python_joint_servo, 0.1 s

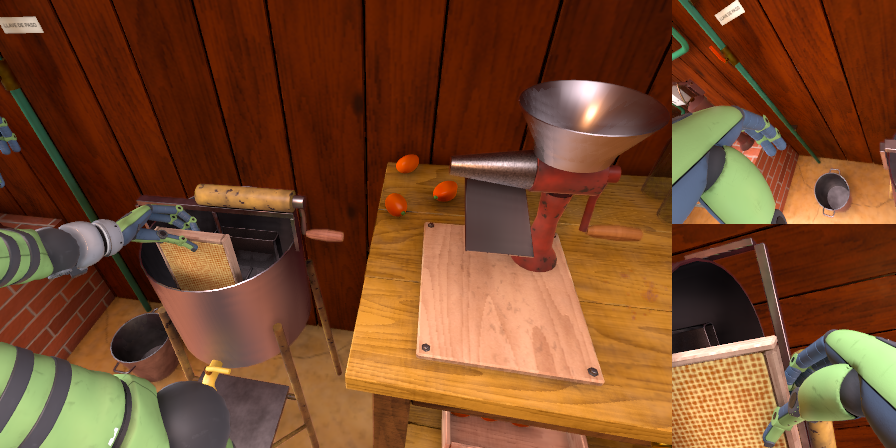R joints 86 -50 94 138 -67 36 80, 453 -313 903, -8 -74 -66, 91 -33 26, 20, tips 16 27 147, 23 61 145, 6 63 144. L joints -46 26 0 76 -42 68 52, 569 -68 1112, 0 0 -100, -100 0 0, 118, tips 15 27 141, 23 -110 144, 6 -110 144. Torso joints 278. Camera -238 -352 1440, 70 -30 -65, -44 -89 -6
right.servo_j([1.493, -0.878, 1.641, 2.403, -1.175, 0.635, 1.388])
right.gripper.move(0.020)
right.move_thumb(0.016, 0.027, 0.147)
right.move_index(0.023, 0.061, 0.145)
right.move_middle(0.006, 0.063, 0.144)
left.servo_j([-0.809, 0.447, -0.001, 1.334, -0.736, 1.193, 0.912])
left.gripper.move(0.118)
left.move_thumb(0.015, 0.027, 0.141)
left.move_index(0.023, -0.110, 0.144)
left.move_middle(0.006, -0.110, 0.144)
torso.move(0.278)

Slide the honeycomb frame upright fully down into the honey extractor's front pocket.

right.servo_j([1.560, -0.958, 1.704, 2.433, -1.210, 0.562, 1.512])
right.gripper.move(0.005)
right.move_thumb(0.017, 0.064, 0.142)
right.move_index(0.019, 0.034, 0.132)
right.move_middle(0.005, 0.047, 0.137)
left.servo_j([-0.808, 0.446, -0.002, 1.336, -0.736, 1.192, 0.913])
